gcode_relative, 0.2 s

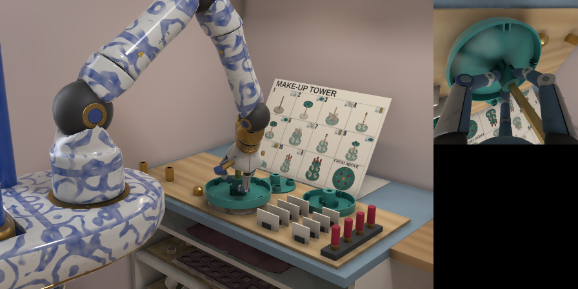R 523 93 73, 21 48 -85, 35 78 52, 28, tips 0 -19 144, 21 11 145, -22 11 145. Camera -367 -973 626, 58 76 -31, 79 -61 0

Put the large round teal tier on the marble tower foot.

G91 G1 X0.0 Y0.0 Z-1.0 A0.0 B0.0 C0.0 S13.4
M100 (thumb) 0.0 -1.1 1.1
M100 (index) 0.0 0.2 1.0
